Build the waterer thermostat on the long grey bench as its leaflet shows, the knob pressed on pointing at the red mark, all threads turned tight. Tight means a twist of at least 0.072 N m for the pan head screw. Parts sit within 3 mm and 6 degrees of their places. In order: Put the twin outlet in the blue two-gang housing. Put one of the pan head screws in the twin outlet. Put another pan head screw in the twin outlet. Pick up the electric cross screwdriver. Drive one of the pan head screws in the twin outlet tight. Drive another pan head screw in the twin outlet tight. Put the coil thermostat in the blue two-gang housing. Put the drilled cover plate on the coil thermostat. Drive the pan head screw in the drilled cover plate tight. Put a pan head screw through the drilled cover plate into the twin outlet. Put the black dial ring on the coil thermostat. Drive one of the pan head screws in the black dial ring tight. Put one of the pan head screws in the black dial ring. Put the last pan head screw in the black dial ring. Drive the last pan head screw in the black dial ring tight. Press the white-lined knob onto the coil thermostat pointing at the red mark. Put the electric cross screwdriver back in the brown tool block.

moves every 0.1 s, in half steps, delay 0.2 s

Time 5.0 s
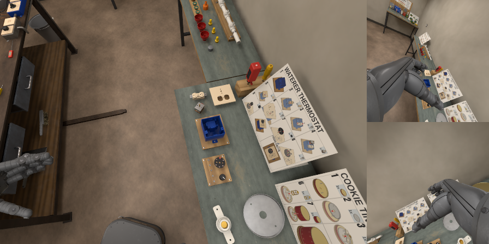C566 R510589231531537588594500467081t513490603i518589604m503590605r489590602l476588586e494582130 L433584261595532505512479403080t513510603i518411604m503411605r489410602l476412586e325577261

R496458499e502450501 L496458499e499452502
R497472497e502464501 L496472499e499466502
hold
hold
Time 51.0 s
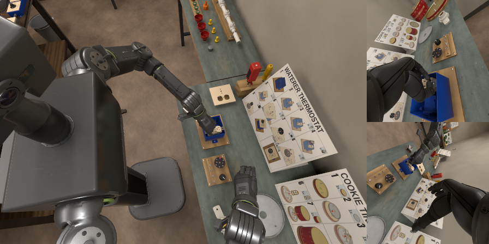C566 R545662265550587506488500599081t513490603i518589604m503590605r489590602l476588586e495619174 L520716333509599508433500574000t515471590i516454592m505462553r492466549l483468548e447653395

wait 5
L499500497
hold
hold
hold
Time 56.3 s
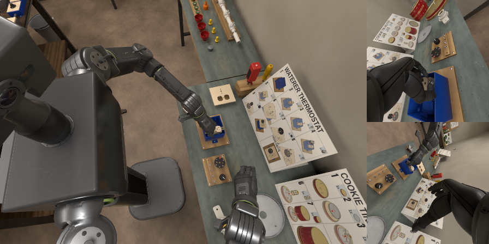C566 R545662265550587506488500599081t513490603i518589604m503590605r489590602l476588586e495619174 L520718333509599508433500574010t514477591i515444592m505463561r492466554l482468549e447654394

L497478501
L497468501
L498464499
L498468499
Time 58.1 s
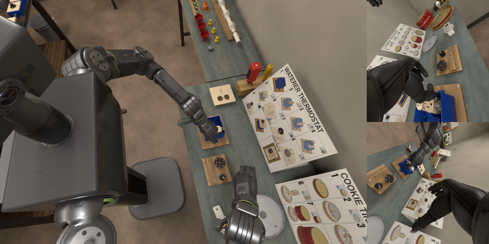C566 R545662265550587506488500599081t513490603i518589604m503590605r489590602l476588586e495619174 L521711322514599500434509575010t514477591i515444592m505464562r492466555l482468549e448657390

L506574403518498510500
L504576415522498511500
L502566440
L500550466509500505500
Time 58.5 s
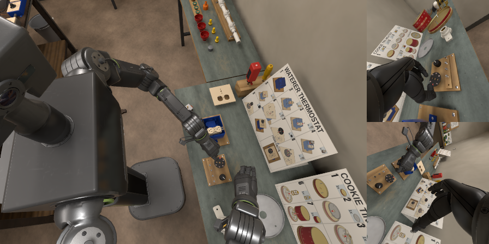C566 R545662265550587506488500599081t513490603i518589604m503590605r489590602l476588586e495619174 L522718305514599499434510574010t514477591i515444592m505464562r492466555l482468549e453667375

L498534487
L497522497
hold
hold
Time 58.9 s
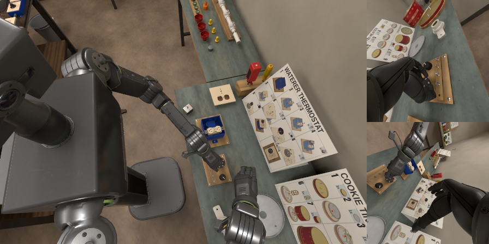C566 R545662265550587506488500599081t513490603i518589604m503590605r489590602l476588586e495619174 L523728295509599508433500574010t514477591i515444592m505464562r492466555l482468549e456670365

hold
hold
hold
hold
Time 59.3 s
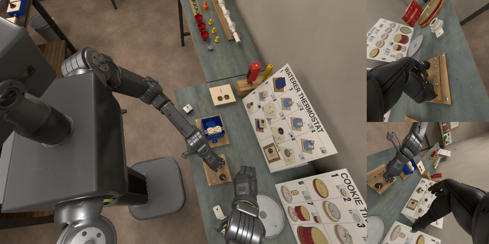C566 R545662265550587506488500599081t513490603i518589604m503590605r490590602l476588586e495619174 L523731295509599508433500575010t514477591i515444592m505464562r492466555l482468549e456671364

hold
hold
L497498503
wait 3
L499504502
L499508502
L499516502
L497520501501500498500
L497520501
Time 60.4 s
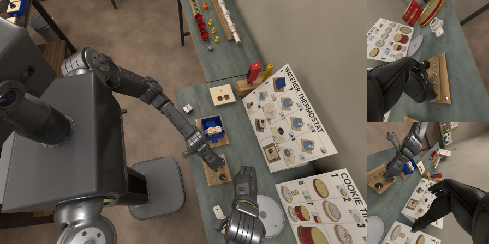C566 R545662265550587506488500599081t513490603i518589604m503590605r489590602l476588586e495619174 L523731295509599508433500575010t514477591i515444592m505464562r492466555l482468549e456671364

L497518501
L497514501
L497512501
L497508503
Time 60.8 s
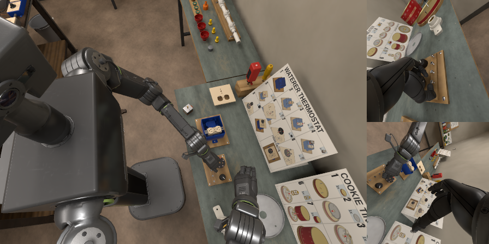C566 R545662265550587506488500599081t513490603i518589604m503590605r489590602l476588586e495619174 L523734295509599508433500575010t514477591i515444592m505464562r492466555l482468549e456671363

hold
hold
hold
hold
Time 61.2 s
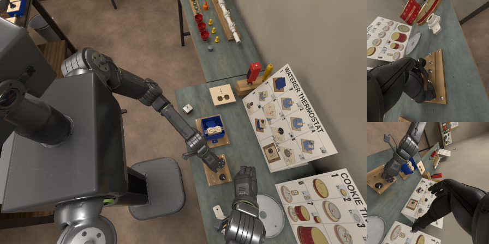C566 R545662265550587506488500599081t513490603i518589604m503590605r489590602l476588586e495619174 L523736295510599508433500575010t514477591i515444592m505464562r492466555l482468549e455672363

Lt500495500i500505500
hold
Lt501496500i501505500
Li501505500
Li501505500
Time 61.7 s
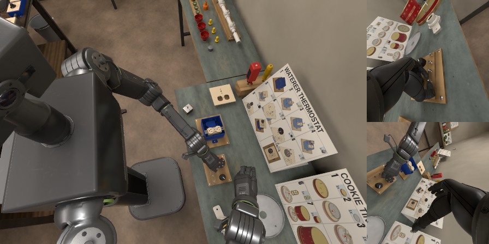C566 R545662265550587506488500599081t513490603i518589604m503590605r489590602l476588586e495619174 L523736296510599508433500575005t514474591i515447592m505464562r492466555l482468549e455672363

Lt500499500i500505500
Lt500497500i500505500
Lt500496500i500503500
Lt500498498i500502498
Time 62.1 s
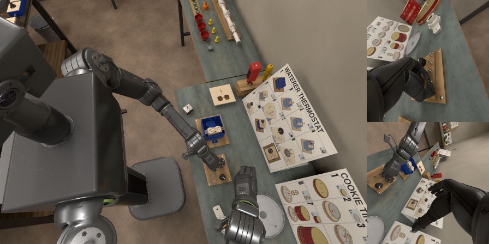C566 R545662265550587506488500599081t513490603i518589604m503590605r489590602l476588586e495619174 L523736296510599508433500575001t515472591i516453592m505464562r492466555l482468549e455672363

Lt500496497i501504496m500500498r500500498l500499499
Lm500500497l501500498
Lt501495498i501506497r500500497
Lm500500497l501500498
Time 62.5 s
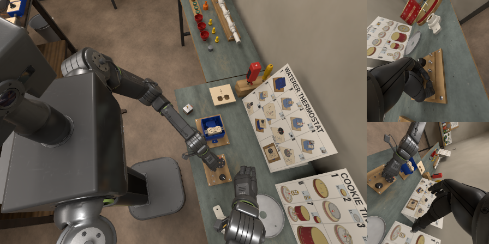C566 R545662265550587506488500599081t513490603i518589604m503590605r489590602l476588586e495619174 L523736296510599508433500575000t514471590i516454592m505464561r492466555l482467549e455672363

Lm500500497r500500498l500500498
Lr500500498
Lm500500497r500500498l500500498
hold
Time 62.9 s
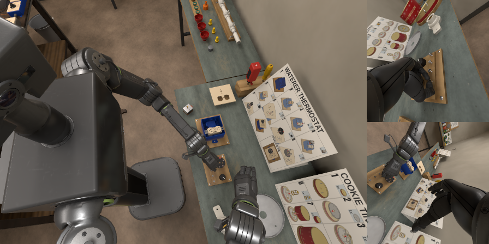C566 R545662265550587506488500599081t513490603i518589604m503590605r489590602l476588586e495619174 L523736296510599508433500575000t514471590i516454592m506463557r492466552l482467546e455672363

Lm500500497r500500498l500499498
hold
hold
Lr500499498l501500502
Lm500499499
hold
Ll501500502
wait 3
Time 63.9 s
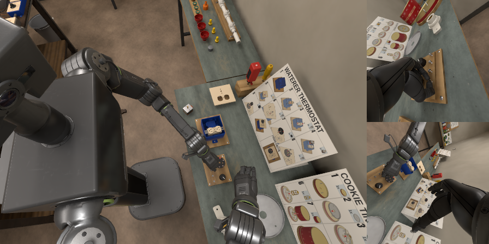C566 R545662265550587506488500599081t513490603i518589604m503590605r489590602l476588586e495619174 L523736296510599508433500575000t514471590i516454592m506462553r492465548l483467547e455672363

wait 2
L497494501
L497490501
L497484501
L499478502
L499474502
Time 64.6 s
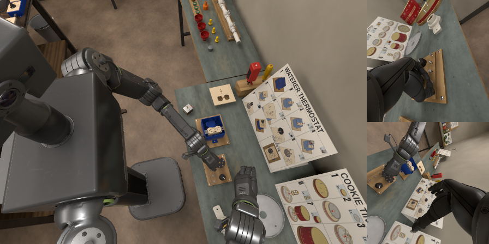C566 R545662265550587506488500599081t513490603i518589604m503590605r489590602l476588586e495619174 L523735296510599508433500575000t515471591i516455592m506462553r492465548l483467547e455672363

L498470499
L498462499
L499456504
L505452518
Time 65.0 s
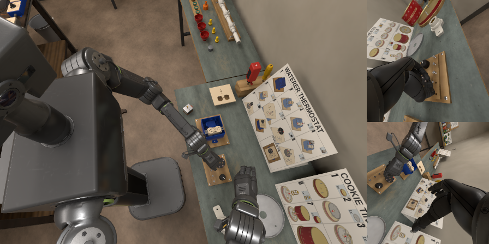C566 R545662265550587506488500599081t513490603i518589604m503590605r489590602l476588586e495619174 L523731296510599508433500575000t515471591i516455592m506463553r492465548l483467547e455671364

L512452535
L518454554e516470547
L524454569
L526456576
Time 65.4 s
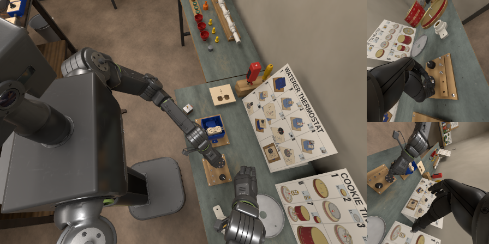C566 R545662265550587506488500599081t513490603i518589604m503590605r489590602l476588586e495619174 L524724298510599508433500575000t515471591i516455592m506463553r492465548l483467547e456669367

L527456578
L529458579
L529462579501500503500
L529468579
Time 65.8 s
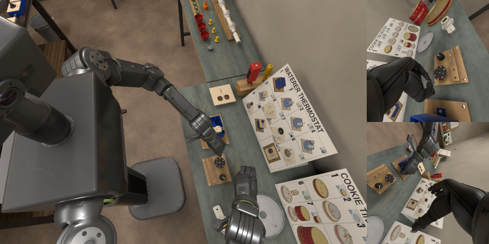C566 R545662265550587506488500599081t513490603i518589604m503590605r489590602l476588586e495619174 L529717310510599508433501575000t515471591i516455592m506463553r492465548l483467547e458664376

L528476576
L526486576
L525492573
L525496573l500501501
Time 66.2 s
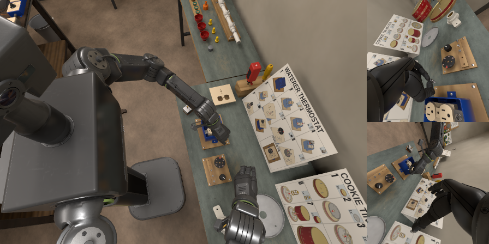C566 R545662265550587506488500599081t513490603i518589604m503590605r489590602l476588586e495619174 L533713321509599509433499575000t515471591i516455591m506463553r492465548l483467547e459658384

L526498569
L520504557
L514512540l500501501
L507516523
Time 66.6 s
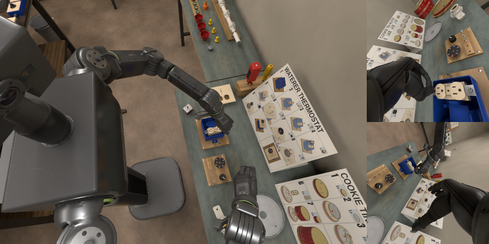C566 R545662265550587506488500599081t513490603i518589604m503590605r490590602l476588586e495619174 L538712332509599509433499575000t515468589i516458590m506463553r492465548l483467548e460653388

L501518511
L499514504
L497510501l501501501
hold
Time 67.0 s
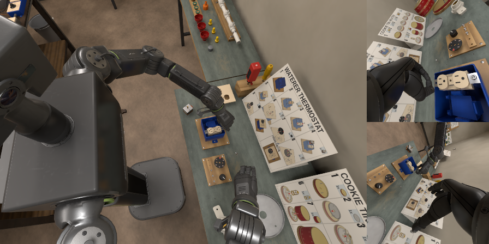C566 R545662265550587506488500599081t513490603i518589604m503590605r489590602l476588586e495619174 L540714338509599509433499575000t515468589i516458590m506463553r492465548l482468548e460652389

hold
hold
Ll501501501
hold
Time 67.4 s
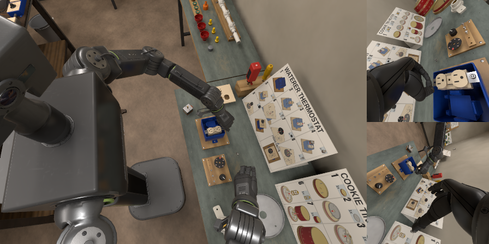C566 R545662265550587506488500599081t513490603i518589604m503590605r489590602l476588586e495619174 L540716338509599509433499575000t515468589i516458590m506463553r492465548l483469549e460653389

hold
Ll500500501
hold
L498498499l501500501
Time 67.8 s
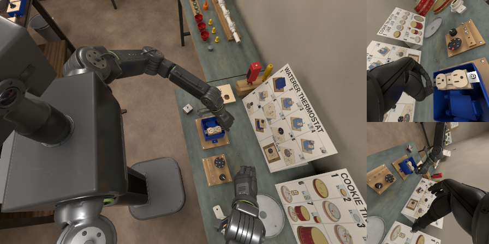C566 R545662265550587506488500599081t513490603i518589604m503590605r489590602l476588586e495619174 L540716338509599509433499575000t515468589i516458590m506463553r492465548l483470550e460653389

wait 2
Rm500499500 Ll500501501
Ri498500500m500487500r500493501l500499501
Ri497500500m500460488r500468497l501483506
Ri496500500m501453471r501447476l505456499 Ll501500501
Ri497500500m502463460r502453458l506447476
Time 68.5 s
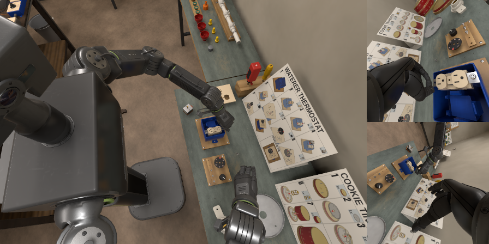C566 R545662265550587506488500599081t513490603i517589604m503587605r490589602l476588586e495619174 L540715338509599509433499575000t515468589i516458590m506463553r492465548l483471552e460653389

Ri498500500m502483468r502475460l504463460
Rm501495484r501495477l502486468
Rm500499494r500500491l500500483
Rr500500495
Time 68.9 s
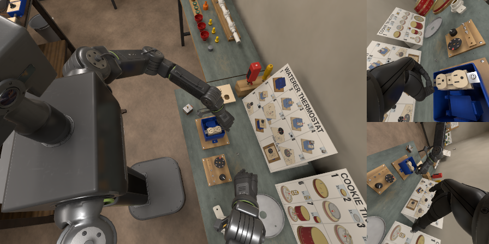C566 R545662265550587506488500599061t513490603i513589604m505538568r491534566l482533567e495619174 L540715338509599509433499575000t515468589i516458590m506463553r492465548l484471552e460653389

R499502504501502503500t500505501i500495501m500500499r500500497 L496492499
R501508509502504507500t500509500i500490498 L496480499
R505516518506510514500t500512496i500489496 L496462501
R510524528508514521500t500513489i500488489 L494444504
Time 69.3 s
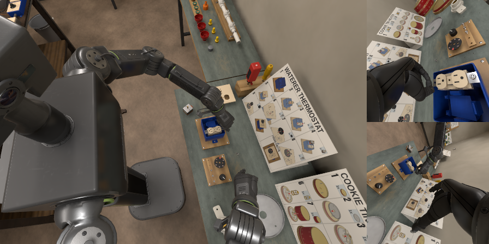C566 R545662265549587506489500599060t513490603i513588604m505537562r492534556l482533551e495619174 L540715338509599509433499575000t515468589i516458590m506463553r492465548l484471552e460653389

R514530536510518528500t500512487i500489488 L484428516497496495500
R515534538511520531500t500510490i500490491 L466418535498488487500
R516536541511522531500t501511495i501490496 L447414552498480479500
R514536540511522531500t501510498i501490499 L435412565498476474500
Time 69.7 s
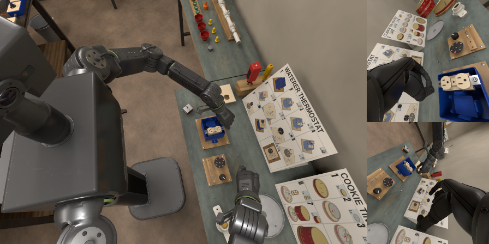C566 R547666269540591506495495600035t513507595i513571595m505537562r492534556l482533551e498622177 L539708338509599509433500574000t515468589i516458590m506463553r492465548l484471552e459650391

R514536540511522531500t501507500i500499500 L429412572498476472500
R515536538511522531500t500506498i501495498m500500499r500500499l501500499 L426412573498474472500
R517538539511522531500t499496500i500498500m500500501r500500499 L428412574499474470500
R518538537513522531500t500499500i501496501r500501500 L428414574499474470500
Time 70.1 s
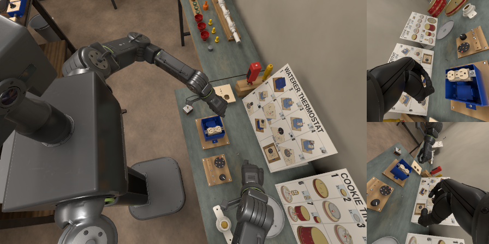C566 R549672275524597508509490599018t514518590i514560591m505537562r492534556l482533551e503627183 L531694348521597509425510566000t515468589i516458590m506463553r492465548l484471553e445644402

R518538537513520531500t500501501i500498502m500500501r500500501 L429416570498476472500
R516538537513520531500i500498500 L434422563498478474500
R516538537511522531500t501504500i500499500 L446436550498484479500
R518538537511522531500t501509497i502490496m500500498r500500498l500500499 L460452533499488483500
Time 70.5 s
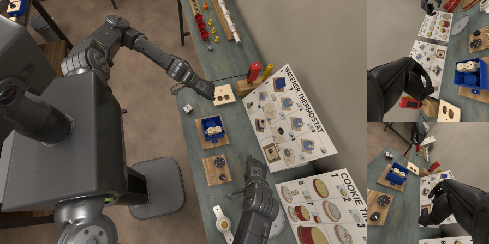C566 R552679281508599513522486596017t514518591i514558592m505537563r492534555l483533550e506632190 L520680360534593513419523554000t515468589i516458590m506463553r492465548l484471553e427630410

R518540537511522531500t500501500i500499500m500500499r500500499l500500501 L475470519
R518540537511522531500t500504498i500495498l499500500
R516540537511522531500t500497501i499505502m500500501r500500501l500500501
R516540537511522531500
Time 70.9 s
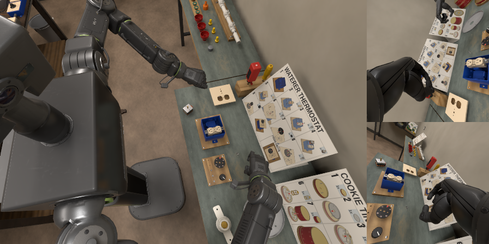C566 R554685288492598519536485592006t514525589i515551590m505537562r492534555l482533549e509636197 L514671367543589515417531547000t515468589i516458590m506463553r492465548l484471553e420613414

R516540537511522531500
R516538535513522531500
R516538535513522531500 L496498499
R516540535513522531500
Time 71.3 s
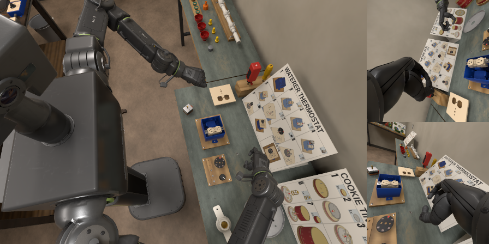C566 R557692294477594527549487586011t514523590i515556592m505537562r492534556l482533550e510641205 L513671367543589515417532547000t515468589i516458590m506463553r492465548l484471553e420611414

R516542537511522531500
R516540537511522531500
R512540533509520530500
R511536531510520528500
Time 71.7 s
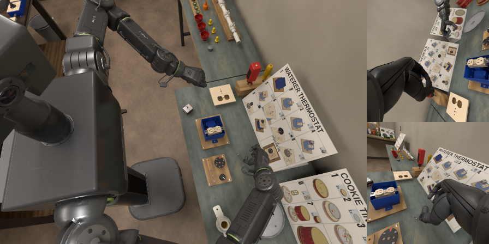C566 R559698300465586537561492579012t514522590i515556592m505537562r492534556l482533550e511646214 L513671367543589515417532547000t515468589i516458590m506463553r492465548l484471553e420610414

R509530524508516521500
R507520517506512514500
R505512510503508509500
R501506504503504505500
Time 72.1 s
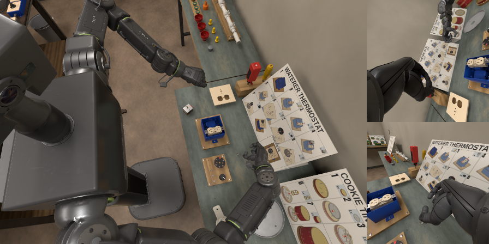C566 R561704306456577545570498572012t514522590i515556592m505537562r492534556l482533550e511650223 L513671368543589515417532547000t515468589i516458590m506463553r492465548l484471553e420610414

hold
hold
hold
hold
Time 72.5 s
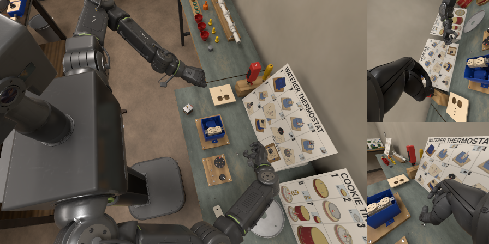C566 R562705308454575548572500569012t514522590i515556592m505537562r492534556l482533550e510651226 L513671368543589515417532547000t515468589i516458590m506463553r492465548l484471553e420610414

hold
hold
L497498497
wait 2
R499502497 L497502497
R499514497e504510501 L497514497e500516500
R498530499e504528499 L496530499e500532500
R498548499e504546501 L496548499e500550500
R499562497e500558506 L496564499e500566500
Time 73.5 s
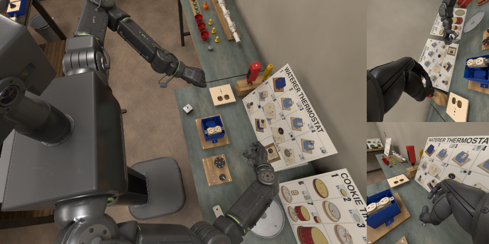C566 R562706308454575548572500569012t514522590i515556592m505537562r492534556l482533550e510651226 L513671367543589515417532547000t515468589i516458590m506463553r492465548l484471553e420611414

R499566497e499560508 L499566497e501568498
R499564497e499560508 L497564497e501568498
R498560499e500558506 L497560497e500562500
R499558497e501558504 L496558499e500562500
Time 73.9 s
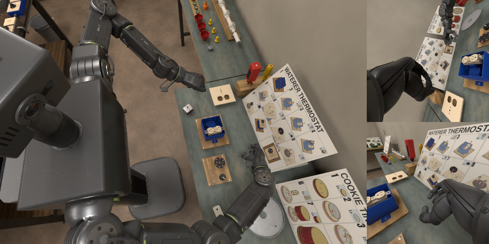C566 R562715308454575548572500569012t514522590i515556592m505537562r492534556l482533550e511659227 L513680367543589515418532547000t515468589i516458590m506463553r492465548l484471553e420620414

R497556497e499558502 L496556499e500560500
R499552497e500556500 L496552499e500556500
R498540499e502552494 L499540497e502546501
R498524499 L497524497
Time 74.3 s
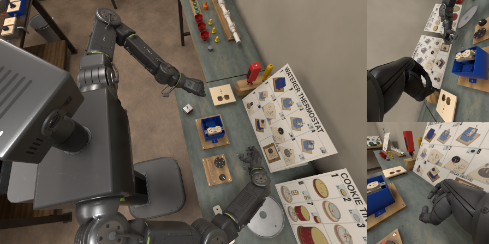C566 R562724308454575548572500569012t514522590i515556592m505537562r492534556l482533550e511669227 L513689367543589515417532547000t515468589i516458590m506463553r492465548l484471553e420630414

hold
L496502499
hold
hold
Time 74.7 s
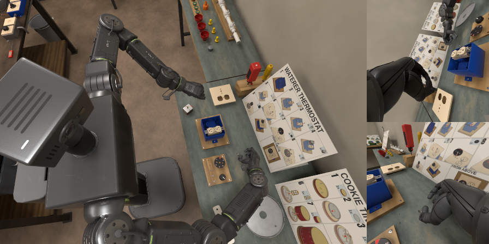C566 R562730308454575548572500569012t514522590i515556592m505537562r492534556l482533550e511675226 L513695367543589515417532547000t515468589i516458590m506463553r492465548l484471553e420635414

hold
R497504497
R496510499
R494518500
R493522502
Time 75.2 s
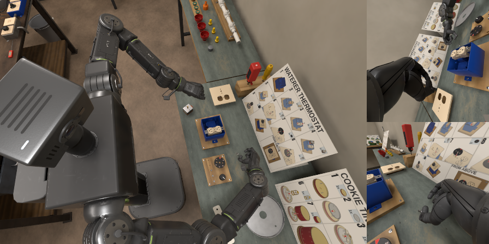C566 R562730308454575548572500569012t514522590i515556592m505537562r492534556l482533550e511675226 L513696367543589515418532547000t515468589i516458590m506463553r492465548l484471553e420635414

R491526503
R491530503
R491530503
R491530503
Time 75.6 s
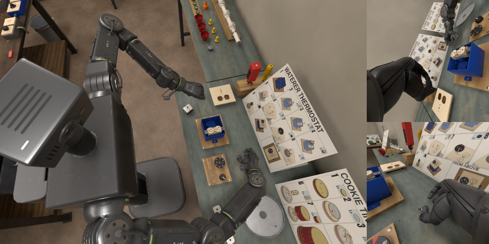C566 R561734308454574548572500569012t514522590i515556592m505537562r492534556l482533550e510677228 L513696367543589515417532547000t515468589i516458590m506463553r492465548l484471553e420635414

R492524504
R493518502
R493512502
R493508502
